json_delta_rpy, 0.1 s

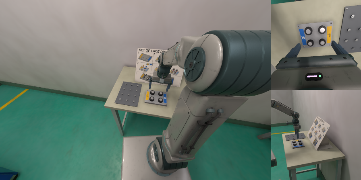R 436 -36 111, 0 0 -100, 23 97 0, 110. Base. Camera 2 147 582, 67 -3 -74, -4 -100 0

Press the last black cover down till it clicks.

{"done": true}
